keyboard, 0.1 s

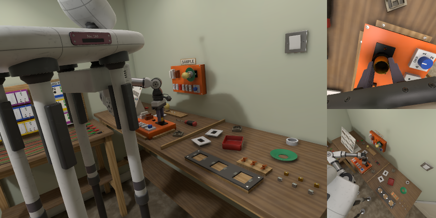R -66 386 1199, 0 100 0, -44 0 -90, 33. Base. Camera 465, -3 26 96, 99 13 0

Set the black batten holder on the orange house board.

> z15
